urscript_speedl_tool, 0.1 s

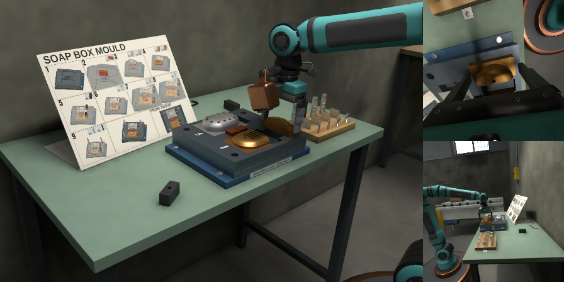R 202 419 1039, 0 100 0, 65 0 -76, 104. Camera 1332, 1 42 91, 100 -3 0

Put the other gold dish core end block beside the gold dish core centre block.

speedl(in_tool([0.026, -0.004, 0.002, 0.00, 0.00, 0.00]), a=5)
rq_move(14)
